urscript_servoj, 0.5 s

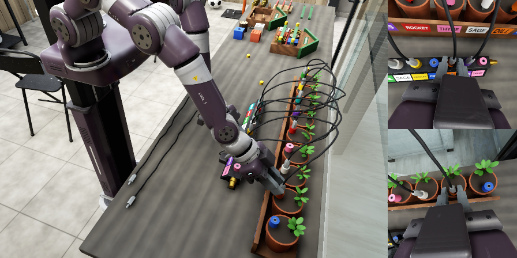R joints 11 46 56 43 -42 -13 32, 659 -267 132, 71 2 -70, 4 -100 1, 25. L joints -38 60 34 73 34 -35 -9, 523 -85 71, 70 -15 -69, -20 -98 1, 25. Torso joints 888. Base. Camera 612 -743 742, -27 67 -69, 93 37 0
servoj([0.1843, 0.8104, 0.9739, 0.7485, -0.7281, -0.2293, 0.5508]) # right
rq_move(188) # right
servoj([-0.6667, 1.0500, 0.5949, 1.2747, 0.5876, -0.6124, -0.1587]) # left
rq_move(188) # left
set_torso([0.888])
set_base([0.000, 0.000, 0.0000])

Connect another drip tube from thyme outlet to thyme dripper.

servoj([0.1967, 0.5686, 1.0406, 0.9472, -0.7752, -0.2213, 0.5379]) # right
servoj([-0.6932, 0.8681, 0.6321, 1.4503, 0.6076, -0.6034, -0.1946]) # left
set_base([0.000, 0.000, 0.0002])
